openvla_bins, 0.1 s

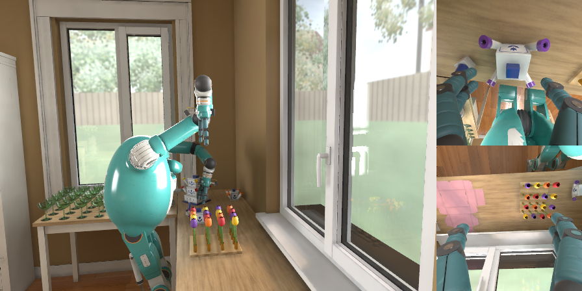R -58 -22 1200, 2 99 10, -14 -10 99, 126, tips 0 -75 146, 12 74 147, -12 74 147. L -105 340 1785, -23 97 4, 26 10 -96, 102, tips 0 60 146, 12 -59 147, -12 -59 147. Base. Camera 656, -2 -99 -10

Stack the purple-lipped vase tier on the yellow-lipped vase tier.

128 128 128 128 128 128 255 128 128 128 128 128 128 128 128 128 127 140 126 128 128 128 207 128 128 128 128 128 128 128 128 128 128 128 128
